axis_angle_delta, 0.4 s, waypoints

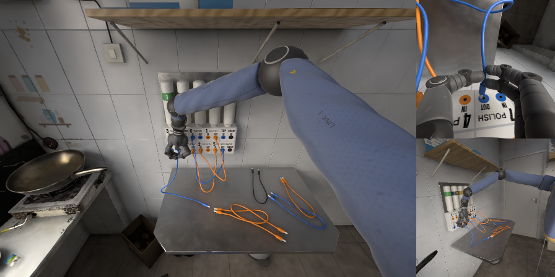R 841 287 207, 9 17 -98, -15 98 15, 0, tips 0 -14 159, 15 8 160, -15 9 159. Base. Head 7 31. Camera 148 11 772, 85 11 -52, 13 -99 0

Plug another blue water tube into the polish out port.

position: 0.3 -0.2 -0.1; rotation: -0.11 -0.13 0.99 6.3; thumb: 0.0 0.5 -0.2; index: 0.0 -0.3 -0.2; middle: 0.0 -0.2 -0.1
base: 0.0 0.0 0.0
head: -0.1 0.1
